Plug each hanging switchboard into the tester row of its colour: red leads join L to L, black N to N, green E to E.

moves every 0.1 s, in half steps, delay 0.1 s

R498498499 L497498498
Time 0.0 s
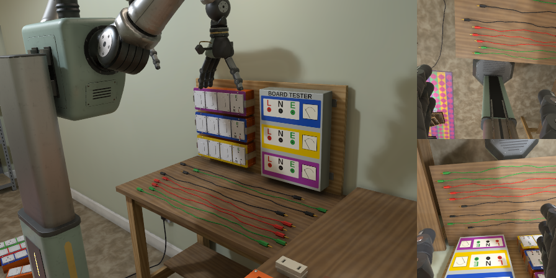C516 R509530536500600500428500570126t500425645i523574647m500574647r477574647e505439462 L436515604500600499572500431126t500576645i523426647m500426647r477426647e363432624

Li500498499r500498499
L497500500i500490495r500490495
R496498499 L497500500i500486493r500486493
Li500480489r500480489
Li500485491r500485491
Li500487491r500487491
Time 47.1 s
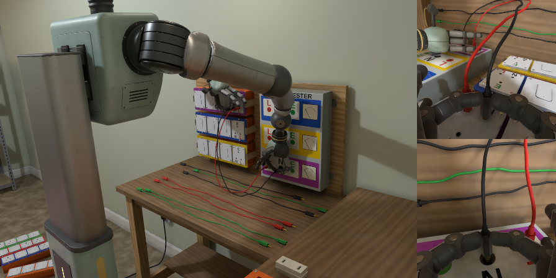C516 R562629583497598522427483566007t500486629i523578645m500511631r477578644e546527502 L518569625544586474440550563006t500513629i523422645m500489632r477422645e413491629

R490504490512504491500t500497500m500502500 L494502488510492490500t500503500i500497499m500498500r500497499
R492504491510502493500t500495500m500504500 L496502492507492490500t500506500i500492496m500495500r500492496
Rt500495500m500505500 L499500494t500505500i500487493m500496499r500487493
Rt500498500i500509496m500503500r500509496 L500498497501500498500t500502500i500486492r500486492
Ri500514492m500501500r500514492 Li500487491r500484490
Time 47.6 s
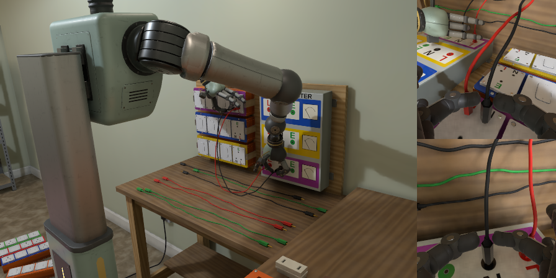C516 R561630581505595530427482566015t500482629i523579644m500515631r477579644e550529492 L517570623553583484440550563015t500518629i523415641m500485631r477416641e406494631

Rt500504500i500522485m500498500r500522485 Lt500496500i500487490m500502500r500486490
Rt500506500m500495500 Lt500494500m500505500r500491493
Rm500495500 L497498498
Rt500505500m500495500 Lt500496500m500505500
Rt500504500m500495500 Lt500496500m500505500
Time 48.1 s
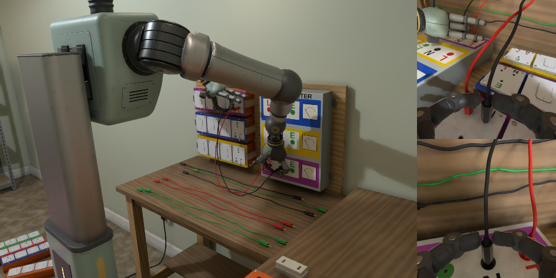C516 R561630582505595531427482566009t500486629i523601630m500513631r477601630e550529492 L517570623553583484441550563008t500514629i523398630m500488631r477398630e406494631

Rm500495500 Lm500505500
Rt500500498i500500501m500496497r500500501 Lt500501499m500501499
Rt500504496i500496503m500492494r500496503 Lt500496497i500502502m500507496r500501501
Rt500509494i500494505m500485490r500494505 Lt500492494i500506505m500514491r500504504
Rt500508496i500494505m500488494r500491507 Lt500488493m500518488r500507506
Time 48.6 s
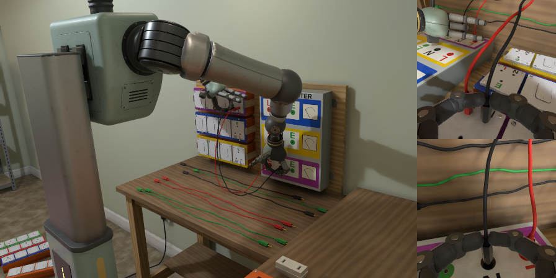C516 R561630581505595531427482566003t500488629i523602630m500509630r477602629e550529492 L517570623553583484441550563003t500512629i523398629m500491631r477397629e406494631

Rt500505498i500494505m500491496r500493505 Li500506505r500508506
R498498499i500494505r500496503 Lt500493496i500506505m500511493r500507505
Rt500505497i500493505 Lt500495497i500507505m500508495r500506505
R499496502i500493504r500501499 L502496501i500507505r500507504
R502494504i500493504 L503494502i500507504r500507504
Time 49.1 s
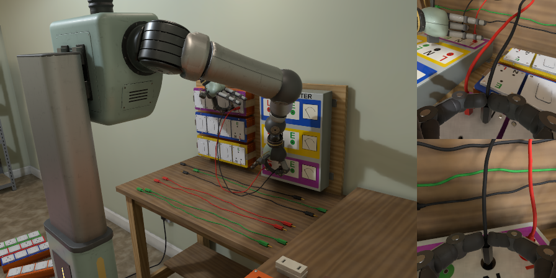C516 R561630581505595531427482566001t500489629i523592637m500508630r477588641e550529492 L517570623553583484441550563000t500511628i523407637m500493630r477407637e406494631

R507494508i500493504 L506494505t500497499i500505503m500505498r500505503
R510494510t500507496i500493504m500489494 L510494510i500502501m500506497r500503502
R510494513t500508496i500493504m500487493 L512496514t500496498i500501500m500507497r500501500
R514494515t500509495i500494503m500486491 L514496515i500499499m500508496r500499499
R517496517t500510494m500484490 L517494517t500495497m500508495r500497498
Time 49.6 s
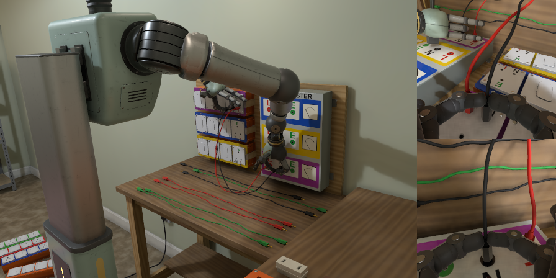C516 R561629582504595530427482566001t500489628i523582643m500508630r477584643e549529494 L518569624552584484441549563001t500511629i523413641m500492630r477415641e407494630

R517496517t500512493m500482488 L519492521i500498499m500509495
R519494519 L519494521t500494497m500510494
R521492523t500512493i500499500r500504497 L520494520m500511494
Lt500493496m500511493
R519494521 Li500501501m500512493r500501501
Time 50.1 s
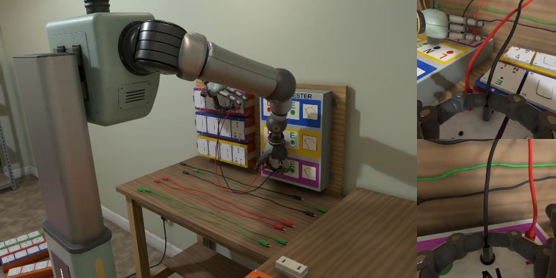C516 R562629583504595530427483566001t500489628i523578645m500508630r477584643e547529497 L518569625552584483440549563000t500511628i523411640m500493630r477412640e409494630

R512496514 L512498511
R504496505 L503498502t500492496i500503502m500513492r500502501
R498498499 L498500496t500491495m500514491r500503501
R494498495 L496500492
R494498495 L494500491t500490494i500502501m500516490r500503501
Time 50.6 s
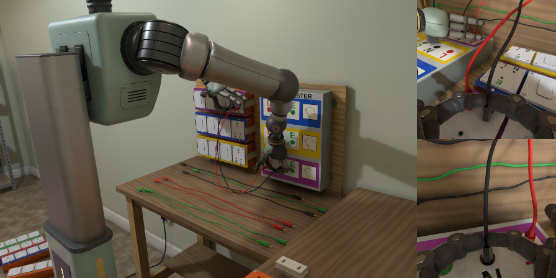C516 R562629583505595530427482566001t500489628i523578645m500508630r477584643e549529494 L518569625553584484440550563000t500511628i523413641m500493630r477414641e407494630

Rr500507495 Lr500502501
Rt500507495i500507497m500488492 L498498493t500494496i500497498m500510493r500496498
R497496498t500499499i500517491m500499498r500514490 Lt500502499i500488492m500500498r500487493
Rt500494500i500519489m500507500r500519486 Lt500507500i500484489m500492500r500486491
Rt500493501i500515490m500509501 Lt500507501m500491501r500487490
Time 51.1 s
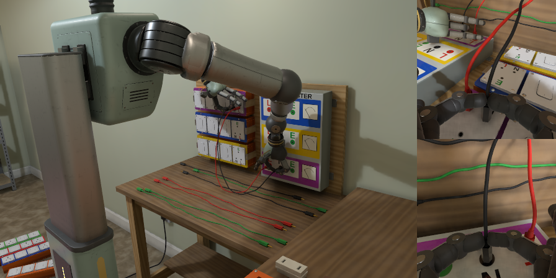C516 R562629583505595531427482566001t500489628i523584642m500508630r477586642e549529493 L518569625553583484440550563001t500511628i523411640m500493630r477411639e406494631

Rt500494501i500510492m500509501r500511491 Lt500507501i500492493m500491501r500495496
Ri500507494m500505501r500504496 L498498499t500504501m500496501r500492493
Rt500499500m500501500r500503497 Lt500501500m500499500
R496498495t500497500m500502500 L494498495t500502500m500498500r500496496
R491494488t500498500 L487494491t500502500i500498498
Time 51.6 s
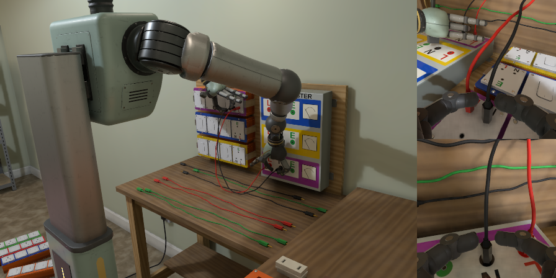C516 R561629583504595531427482566017t500482629i523602630m500517631r477600632e549529493 L518569624553583484441550563017t500518629i523401632m500484630r477399631e406494630

R484484478 L478486486r500498498e482492504
R478478469500502500500r500504496 L469480482500498500500r500498498e475486504
R485478459500506500500 L458482486499494502500i500498498
R493484452499512502500 L453490490498488503500i500495496r500496496
R498488446499520504500 L449500492497480508500r500497497
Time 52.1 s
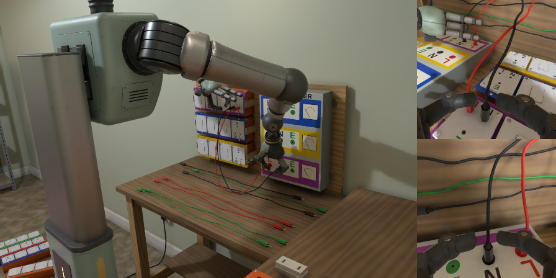C516 R558626576505595530428482567020t500480629i523602629m500519631r477600631e552528485 L511566621553584485439550562020t500520629i523403634m500482630r477401632e399492631

R496488442498528506500e512494457 L446506490494472511500
R495490439498530506500 L442512487493468512500r500497498
R495490436498530506500 L437520484493468512500i500498498
R493492432497530508500 L434528481493470512500r500496496
R491494431495530506500 L434534481493470512500r500498498
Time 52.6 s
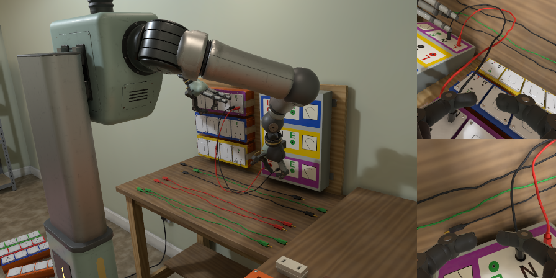C516 R557623560508596527448480583021t500480629i523602629m500519631r477600631e556527471 L496569618547588494421546541020t500520629i523399630m500482630r477399631e389492632

R491496428496532505500 L433540480492468511500i500498498e474508498
R489498427498532506500 L431544479493468512500i500497497
R490498426498530506500e500492450 L431546476494470511500
R490498426498530506500 L430550473494470511500
R489502424497530508500 L426556475493468512500
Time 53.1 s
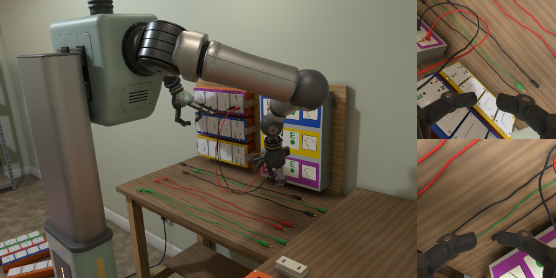C516 R555622541510597522476481595021t500480629i523602629m500519631r477600631e556526456 L477581613538592501408538513020t500520629i523399631m500482630r477397629e381496632

R489504424495530506500 L428558477493468512500
R489504427496532505500 L432558477493468512500
R489506427498532506500 L432560477493468512500
R491508428498530506500 L433562476493468512500
R489510430498530506500 L435564477494470511500
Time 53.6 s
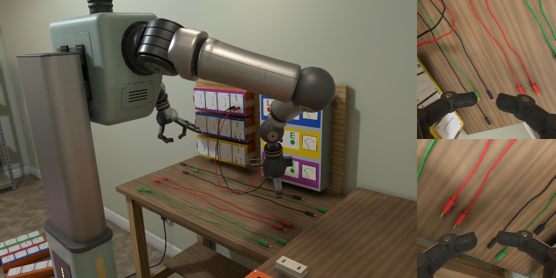C516 R552623521511598517507482598021t500480629i523602629m500519631r477600631e554524440 L458597607526596504405526481020t500520629i523399631m500482630r477397629e375502631

R489512434497530508500 L438562479494470511500
R490514436497530508500 L438564479493468512500e494526498
R491516441496530505500 L444562481493468512500e501524498
R493518445496530505500 L450560483494470511500e501524498
R494520451498532506500 L452560484494468511500e505526496
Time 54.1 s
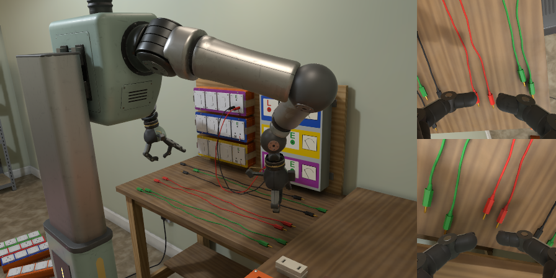C516 R549627503509599512536486592021t500480629i523602629m500519631r477600631e551521429 L441615602513599504413514452020t500520629i523399631m500482630r477397629e373510629

R493522455498532506500 L457558488493468512500
R496526462498530506500 L463554490492470511500
R498530466498530506500 L469554492493470510500
R499526477496526505500 L479544495496474509500
R499522484498518503500 L485532497497480508500
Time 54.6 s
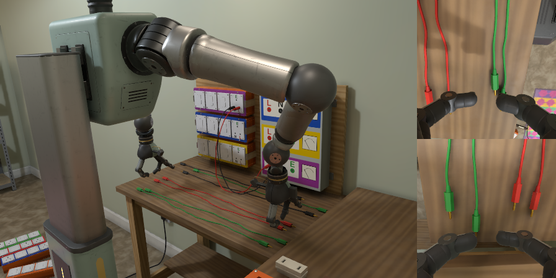C516 R548634491506600507562490578021t500480629i523602629m500519631r477600631e549521423 L430632599502600500431501428020t500520629i523399631m500482630r477397629e374518628

R499522492499510502500 L490526500498488503500
R499522492 L490524500
L494514498500500500500
R498500499
R500498500
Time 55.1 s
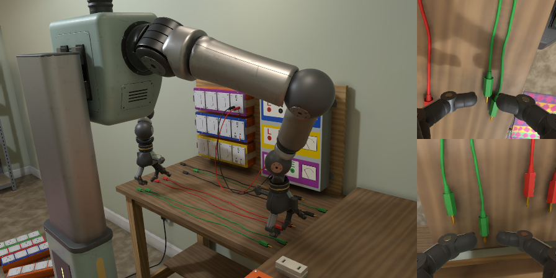C516 R549640488505600505569493572021t500480629i523602629m500519631r477600631e548523424 L427639598498600498438497421020t500520629i523399631m500482630r477397629e376522627

hold
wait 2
R497498500
hold
R499498502
hold
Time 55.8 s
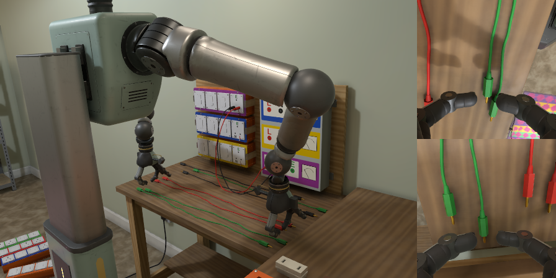C516 R549640488505600505569493572021t500480629i523602629m500519631r477600631e548523424 L428639598498600498438497422020t500520629i523399631m500482630r477397629e376522627

hold
hold
R496508499500502500500 L498510496
R494518501 L499520494
R494526501e503510512 L499526494500498500500
R494526501503502500500 L498526496
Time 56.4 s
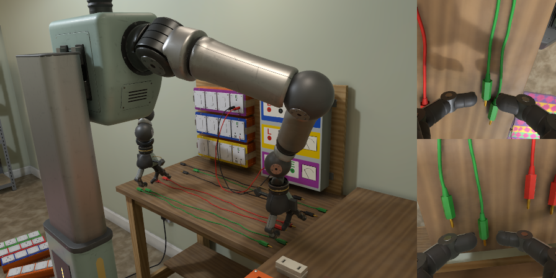C516 R548642489505600505570493571021t500480629i523602629m500519631r477600631e548524425 L428641598498600498438497422020t500520629i523399631m500482630r477397629e377523627

R497522500 L496524495e511510498
R496518499 L498518496e510506500
R497514498 L498514499
R498510499 L498510499
L498504499
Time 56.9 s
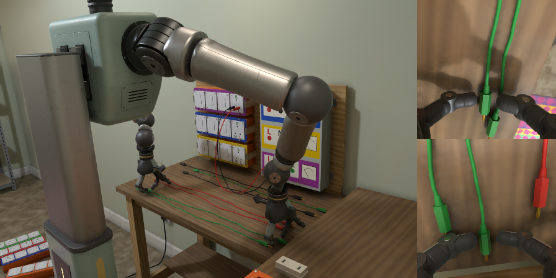C516 R548648489505600506570492571021t500480629i523602629m500519631r477600631e548527427 L428647597498600498439497421020t500520629i523399631m500482630r477397629e379526626

R498500499
hold
Rt500504500m500496500r500503498 Lt500497500i500498498m500503500
Rt500505500m500495500 Lt500495500m500505500
Rt500505500m500495500 L498500499
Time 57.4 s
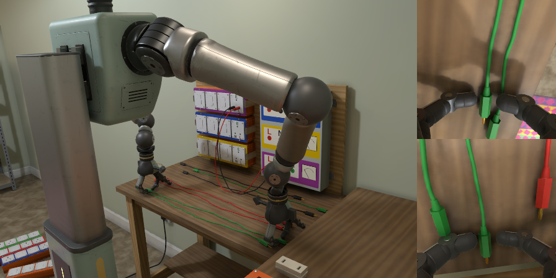C516 R548649489505600506570492571020t500481629i523602629m500518631r477600631e548527427 L428648597498600498439497421020t500520629i523400631m500482630r477397629e380527626

Rt500504500m500495500 Lt500496500m500505500
Rt500503500m500495500 Lt500497500m500505500
Rt500503500m500495500 Lt500497500m500505500
Rt500499500m500499500 Lt500497500m500505500
Rt500502498i500498501m500495497r500498502 Lt500498498m500506497r500501501
